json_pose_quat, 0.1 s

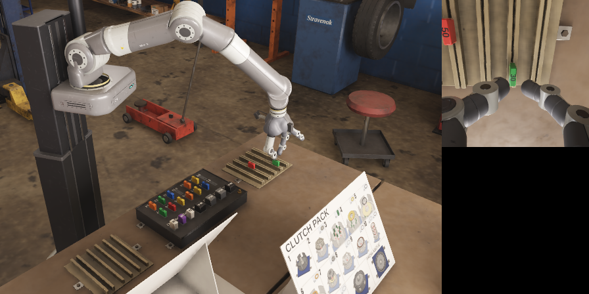R 719 161 79, 5 9 -99, 44 89 11, 13, tips 0 -19 176, 30 124 157, 0 17 178, -30 125 157. Base. Camera 878 -1318 983, -21 83 -52, 97 26 2
{"arm": {"position": [0.719, 0.161, 0.079], "rotation": [0.013, 0.229, 0.972, 0.051], "gripper": 0.013, "thumb": [0.000, -0.019, 0.176], "index": [0.030, 0.124, 0.157], "middle": [0.000, 0.017, 0.178], "ring": [-0.030, 0.125, 0.157]}, "base": [0.000, 0.000, 0.000]}

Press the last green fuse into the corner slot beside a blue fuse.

{"arm": {"rotation": [0.015, 0.229, 0.972, 0.053], "ring": [-0.030, 0.124, 0.157]}}
